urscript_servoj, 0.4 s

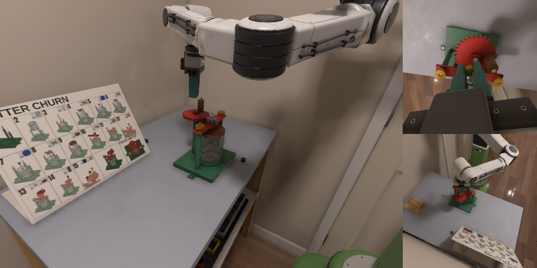R joints -72 78 84 105 -80 -99 -53, 742 145 270, 0 0 -100, 37 -93 0, 15. Torso joints 581. Base. Camera 359 724 472, 45 -76 -46, -84 -53 6
servoj([-1.2599, 1.3617, 1.4591, 1.8246, -1.3904, -1.7323, -0.9215])
rq_move(215)
set_torso([0.581])
set_base([0.000, 0.000, 0.0000])

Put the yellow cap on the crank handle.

servoj([-1.1806, 1.4078, 1.4875, 1.8683, -1.4343, -1.7022, -1.1201])
rq_move(255)
set_torso([0.582])
set_base([0.000, 0.000, -0.0001])
